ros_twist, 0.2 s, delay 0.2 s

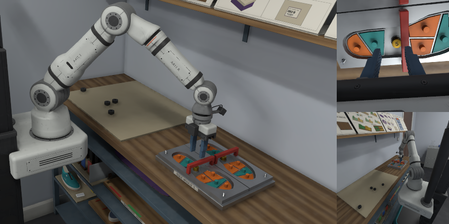R 410 -453 96, 0 0 -100, -1 -100 0, 40. Base. Camera -442 -1271 763, 59 69 -41, 78 -62 9

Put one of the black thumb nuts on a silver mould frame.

twist: {linear: {x: -0.006, y: 0.275, z: 0.009}, angular: {x: 0.01, y: -0.01, z: 0.17}}
gripper: {position: 0.043}
cmd_vel: {linear: {x: 0.000, y: 0.000}, angular: {z: 0.00}}
